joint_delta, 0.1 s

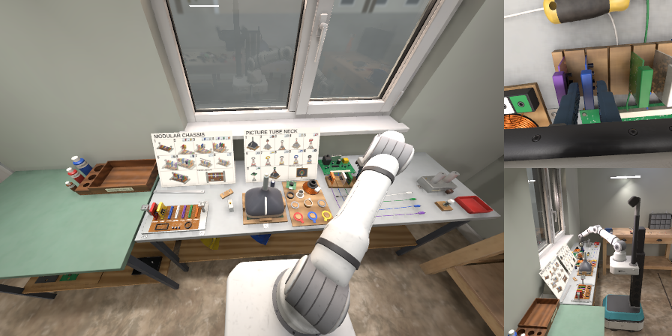R joints 42 64 56 -3 57 142, 589 -496 71, 0 -6 -100, 6 100 -6, 21. Torso joints 479. Base. Camera 4 146 771, 69 -4 -72, -5 -100 0

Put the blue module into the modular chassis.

R500501499500501502479 B500500500
